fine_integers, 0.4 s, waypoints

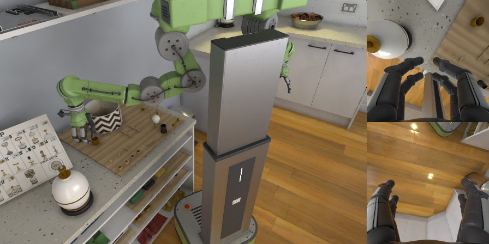R 232 -542 939, 0 0 -100, 71 71 0, 126, tips 18 -74 147, 18 74 147, -18 74 147, -18 -74 147. L 181 581 1016, 0 1 -100, 82 -57 -1, 17, tips 18 17 147, 18 -16 147, -18 -17 147, -18 17 147. Base. Camera -762 536 1734, 72 -32 -61, -42 -90 -3
23206,-54159,93916,-12006,-29005,-33,12610,1842,-7385,14667,1842,7368,14672,-1842,7368,14672,-1842,-7367,14672,18073,58108,101644,-27736,-14596,-23,1725,1843,1687,14675,1842,-1638,14651,-1842,-1676,14672,-1842,1676,14684,0,0,0

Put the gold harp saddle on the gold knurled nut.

23307,-54235,93838,-12005,-29001,-43,12610,1842,-7381,14669,1842,7362,14675,-1842,7362,14675,-1842,-7362,14675,32623,52752,100345,-29780,-9875,-55,1767,1843,1673,14682,1842,-1667,14661,-1842,-1706,14682,-1842,1668,14689,3,-3,-1
